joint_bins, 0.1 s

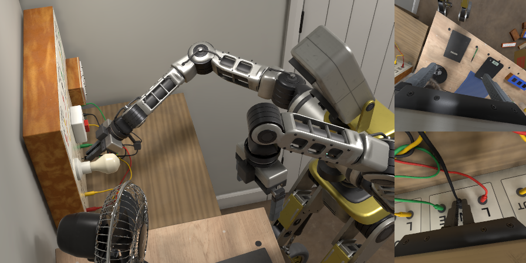R joints 98 63 -117 79 55 -35 58, 622 -481 85, 72 -22 -65, 29 96 0, 10. L joints 151 12 -131 49 -33 115 -153, 436 162 472, 0 0 -100, 0 100 0, 110. Torso joints 361. Base. Camera 870 705 1367, -33 -61 -72, -87 50 -2

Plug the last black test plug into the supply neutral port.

127 124 128 121 133 130 123 1 128 128 128 127 128 128 128 255 128 128 128 128
